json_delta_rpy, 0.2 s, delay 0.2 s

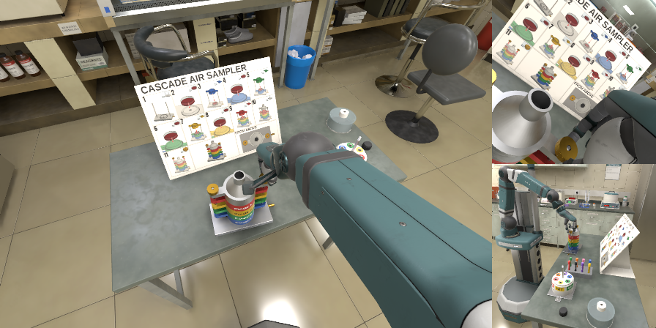R 119 518 971, 0 0 -100, 13 99 0, 7, tips 7 34 123, 16 67 125, 7 45 70. Base. Head 70 52. Camera -33 244 1422, 21 58 -79, 94 -34 0

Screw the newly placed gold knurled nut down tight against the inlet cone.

{"arm": {"grip": 0.16, "thumb": {"thumb_x": -7.7, "thumb_y": 1.9, "thumb_z": -0.1}, "index": {"index_x": 7.3, "index_y": -1.5, "index_z": 0.1}}, "base": {"forward": -0.2, "left": 0.0, "turn_left": 0.1}}
